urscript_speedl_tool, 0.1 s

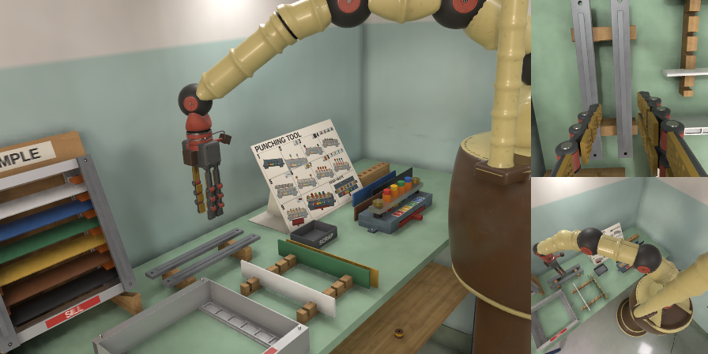R -182 472 1148, 0 100 0, 73 0 -68, 42. Base. Camera 1483, -2 33 94, 100 7 0

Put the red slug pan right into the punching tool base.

speedl(in_tool([0.004, -0.001, 0.000, 0.00, 0.00, 0.00]), a=5)
rq_move(173)
set_base([0.000, 0.000, 0.00])
